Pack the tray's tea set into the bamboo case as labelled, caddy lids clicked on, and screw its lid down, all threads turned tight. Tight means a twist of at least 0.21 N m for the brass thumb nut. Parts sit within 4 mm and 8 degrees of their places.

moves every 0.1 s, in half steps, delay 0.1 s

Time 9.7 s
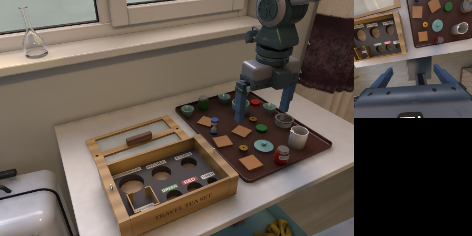C533 R549586383500600500593500538110e589474325

hold
B504500494
B514500480
B527499461
R500502506 B538498444
R502502505 B544497436
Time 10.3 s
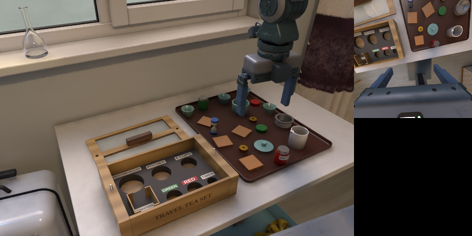C533 R553585394500600500595500531110e589474331

B544497437
B538498446
B528499462
B515500481
R498498495
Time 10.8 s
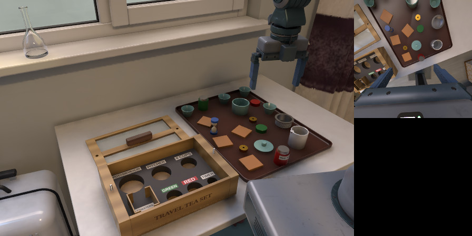C533 R568586421500600500599500512110e591474353

hold
hold
hold
hold
hold
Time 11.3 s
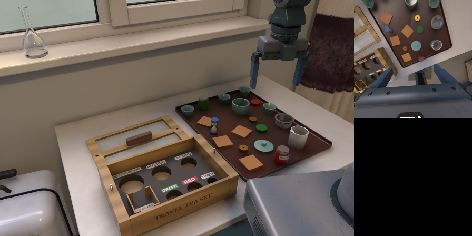C533 R567586420500600500599500512110e591474354

R500506511500490500470
R499516525500478500500
R496532550500458500500
R492546570500440500500
R492556587500426500500
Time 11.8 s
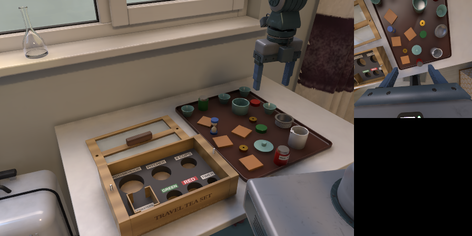C533 R567590427500600500594500534080e590475360

R494560594500420500500
R493560596500418500500
R490562597502416501500
R490562597502416501500
R493562596502416501500
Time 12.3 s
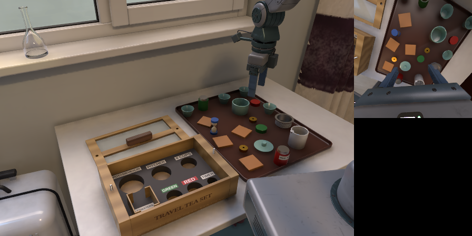C533 R565606452500600500548500588080e588487388

R493562596502416501500
R490562597502418501500
R490560593500422500500
R494558583500428500500
R495548562502446501500
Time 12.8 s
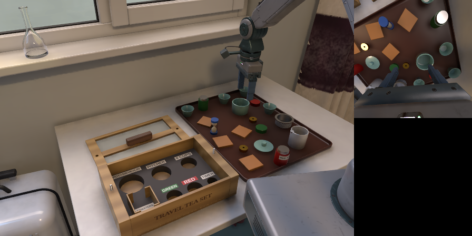C533 R563622476500600499477501597080e592508411

R497536542502464501500
R497522520502482501500
R497512507502492501500
R499504502
hold
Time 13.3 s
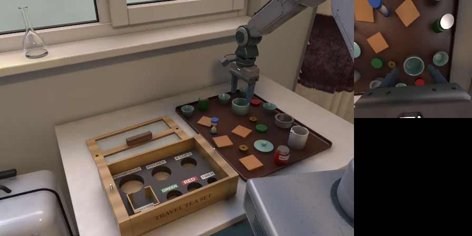C533 R562629484500600500455500589080e593520419

hold
R500500500
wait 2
R505508504
R508518507500502500500
R506534507
R503542503
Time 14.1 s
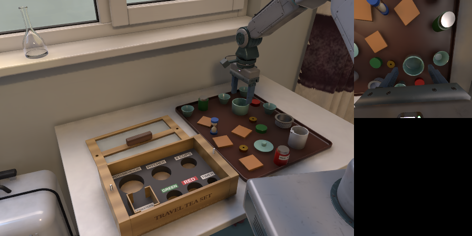C533 R563631485500600500455500589080e594521420

R500538500
R500526500
hold
R501504498
hold
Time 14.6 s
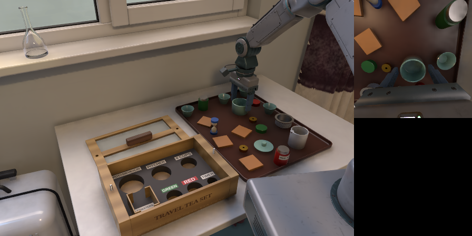C533 R563639485500600500456500590080e593526422

R500500500500500500477
hold
hold
hold
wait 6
R498486499
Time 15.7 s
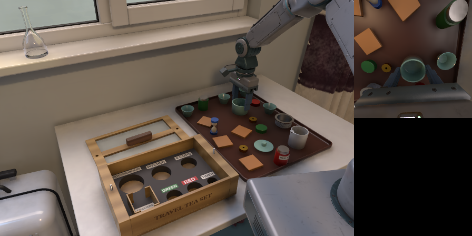C533 R563639485500600500456500590065e593526422

R499470497
R496444494
R489428485
R463430462
R441450436
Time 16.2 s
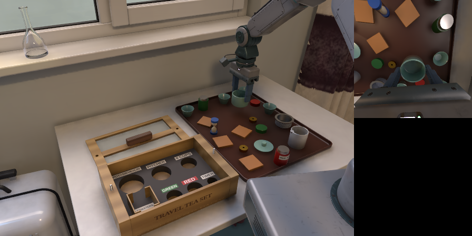C533 R562627483500600500456500590065e593519419

R426472420
R424484415
R422490414
R424492415
R425494415
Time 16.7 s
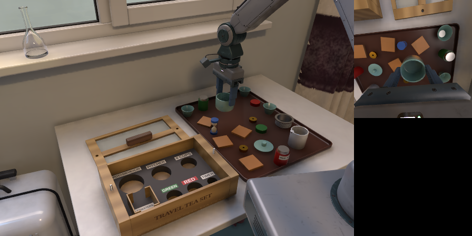C533 R542621462500600500456500590065e584507409

R425494417
R423492417
R422492414
R424492415
R424494415
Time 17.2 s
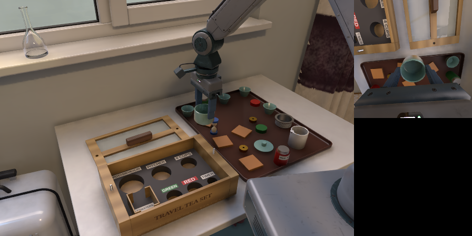C533 R522620440500600500456500590065e572501400

R423494417
R423492417
R424492415
R424492415
R423494417
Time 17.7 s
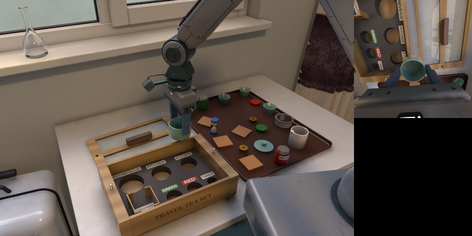C533 R501618418500600500456500590065e560498391

R423494417
R423492417
R423492417
R427496418
R431500424
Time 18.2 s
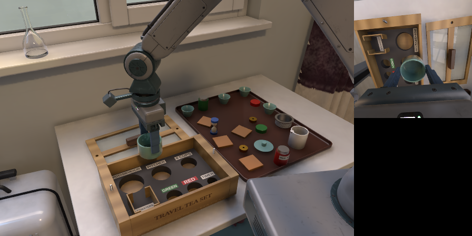C533 R481617396500600500456500590065e547499382

R447504443
R465508463
R482508480
R493506491
R499504497
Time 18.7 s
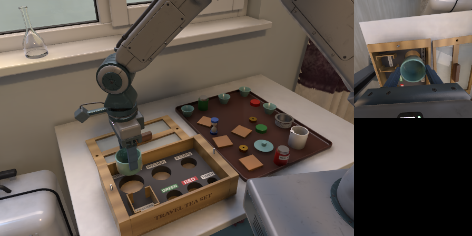C533 R470618384500600500456500590065e538503376

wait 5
R502498501
hold
hold
hold
R500510500
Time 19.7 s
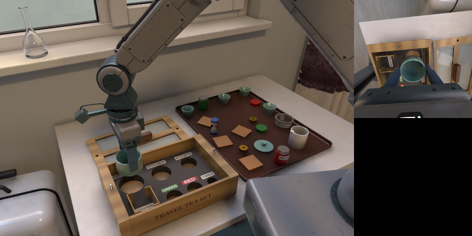C533 R470619385500600500456500590065e538503376

R500522500
R500542500
R501554498
R501552498
R500540500
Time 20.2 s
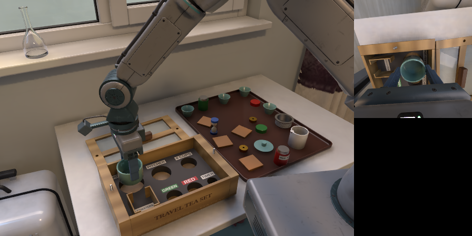C533 R470628384500600500456500590065e534507377

R500530500
R500528500
R500526500
R502522501
R503512499
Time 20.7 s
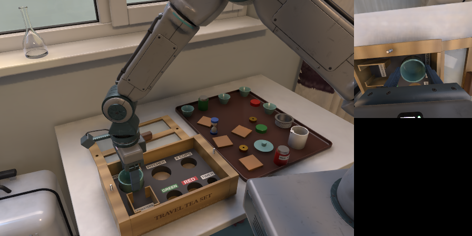C533 R470636384500600500456500590065e530513378

R501504498
hold
hold
R500500500500500500512
hold
hold
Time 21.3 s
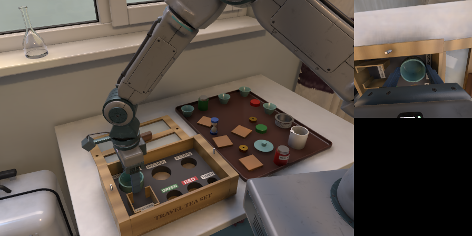C533 R470638384500600500456500590077e530514378

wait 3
R501486498
R501470498
R500442500
R503422503500500500503
R518418514
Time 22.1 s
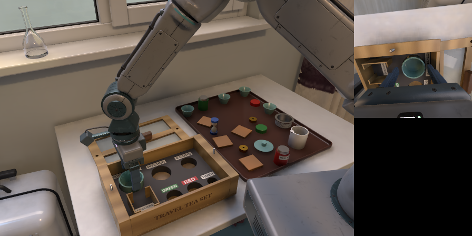C533 R470632384500600500456500590077e532510378

R542432525
R568460539
R587486553
R597504559
R597510559
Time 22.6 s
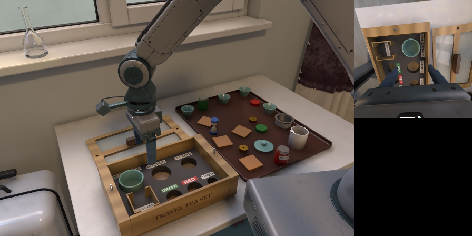C533 R483618392499600500456499590080e546498379

R596512556
R595512558
R597512559
R597512559
R595510558
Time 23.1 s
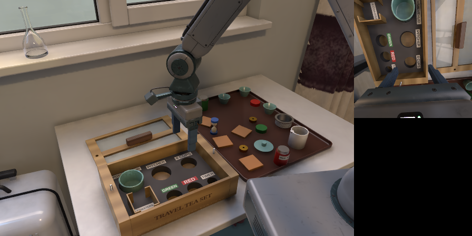C533 R508621407499600500456500590080e561494385

R595512558
R596512556
R596512556
R595512558
R595512558
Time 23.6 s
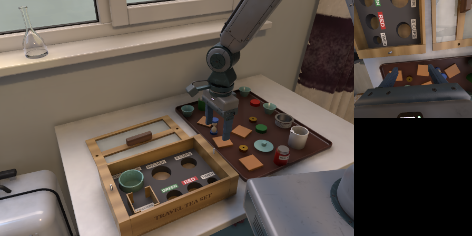C533 R534624422500600500456500590080e575493392

R595512558
R595512558
R595512558
R597512559
R595512558
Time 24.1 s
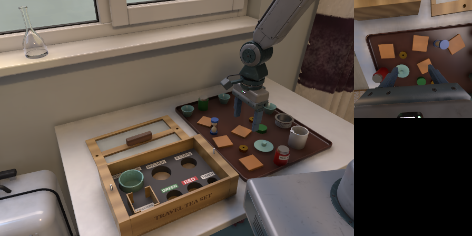C533 R559627438500600500456500590080e591496399

R595512558
R595512558
R595512558
R590516556
R581520551
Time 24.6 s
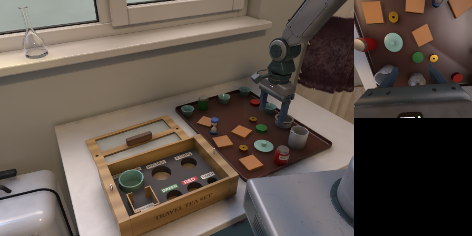C533 R584630453500600500456500590080e607501404

R561522536
R540520524
R519516512
R507510505
hold
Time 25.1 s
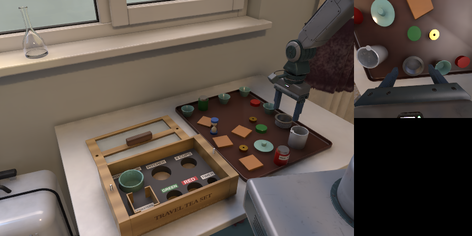C533 R599635461500600500456500590080e616508408

R497502501
hold
R500500500
hold
hold
R502510501
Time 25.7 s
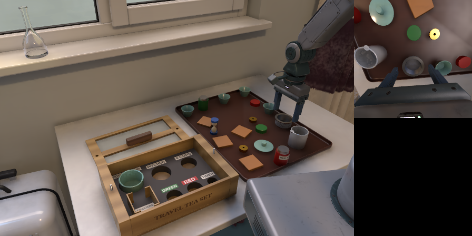C533 R599636462500600500456500590080e616509409

R502518501
R500522500
R500518500
R500512500
hold
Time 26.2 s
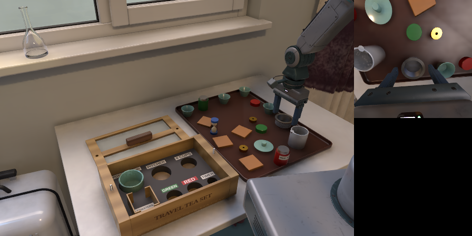C533 R599640462500600500456500590080e615511411

hold
R500498500500500500476
hold
hold
hold
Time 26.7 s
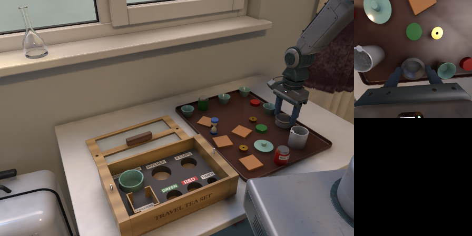C533 R599640462500600500456500590064e615511411

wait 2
R500488500
R496472499
R483450489
R463440475
R436446460
R415464448
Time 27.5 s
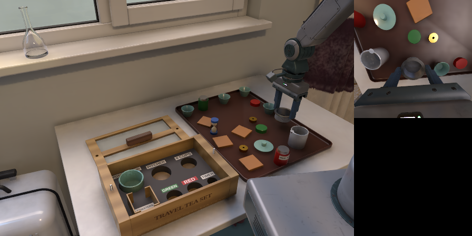C533 R595631460500600500456500590064e614505406

R405480442
R403486441
R405488442
R405488442
R405490440
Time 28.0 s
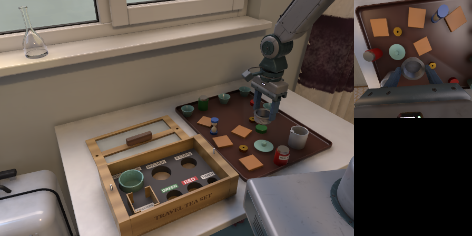C533 R571625445500600500456500590064e599496400

R405490442
R405490442
R403488441
R403488439
R405488442
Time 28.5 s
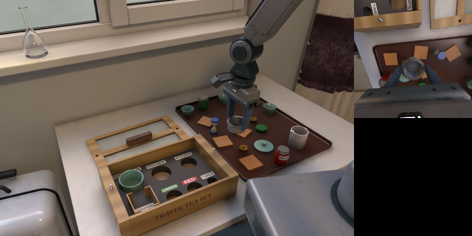C533 R546622430500600500456500590064e584493394

R405488442
R405488442
R403490441
R405490442
R404488444
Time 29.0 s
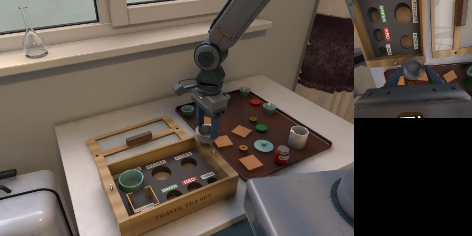C533 R520619414500600500456500590064e569492388

R405488442e442508473
R403490441
R403490441
R404488444
R406490442
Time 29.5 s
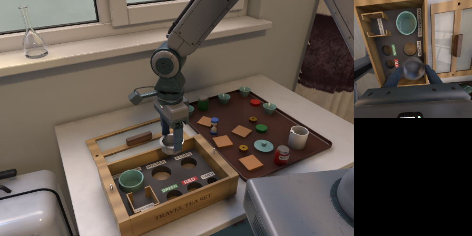C533 R495617399500600500456500590064e554495382

R408496443
R415504448
R437514463
R462522477
R483520489
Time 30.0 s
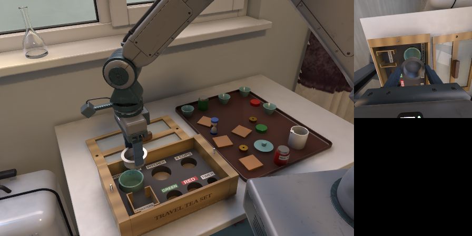C533 R473617386500600500456500590064e540502377

R494512498
hold
hold
R500500500
hold
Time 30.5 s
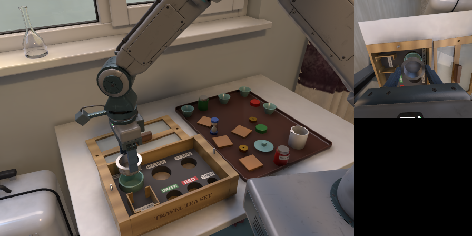C533 R470620384500600500456500590064e538504377

hold
hold
R500512500
R500526500
R500538500
R501542498
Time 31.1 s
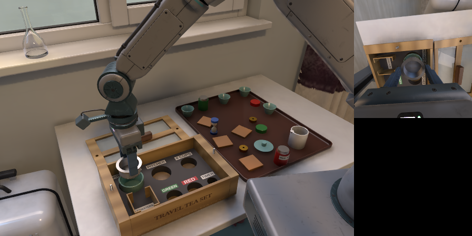C533 R470623384500600500456500590064e536505377

R501538498
R501532498
R500528500
R502526501
R500518500
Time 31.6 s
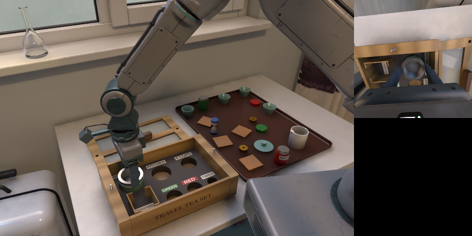C533 R470633384500600500456500590064e532510378

R500506500
hold
hold
R502498501500500500512
hold
R500500500
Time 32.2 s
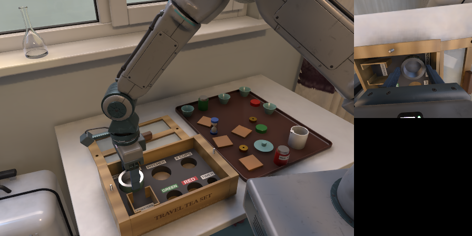C533 R470634384500600500456500590076e531512379

hold
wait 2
R500486500
R502470501
R506446502
R515432506500500500460
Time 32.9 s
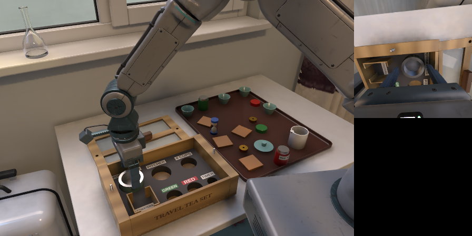C533 R470631384500600500456500590076e532510378

R544436519500500500460
R575456533500500500473
R597478544
R602494546
R604502547
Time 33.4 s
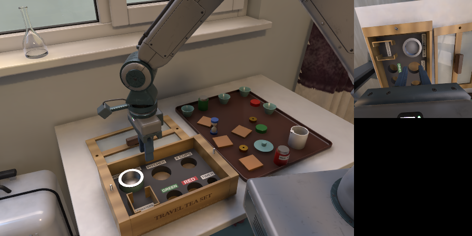C533 R484618390499600500456499590029e546498379

R604504547
R604504547
R602506546
R602506546
R602504546
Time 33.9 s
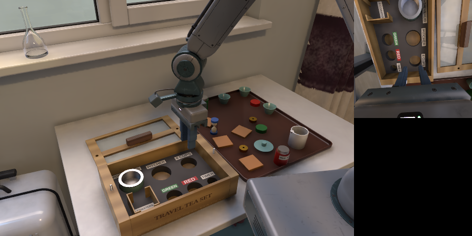C533 R511620403499600500456499590029e562491383

R604504547
R603504548
R603506548
R602504548
R602504546
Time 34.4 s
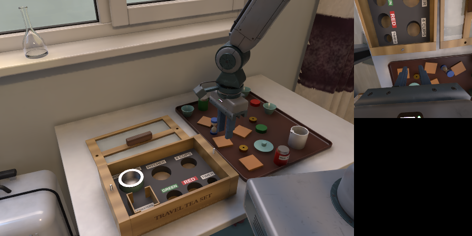C533 R538621415499600500456500590029e578488387

R602506546
R602512546
R597522544
R578544537
R555562525
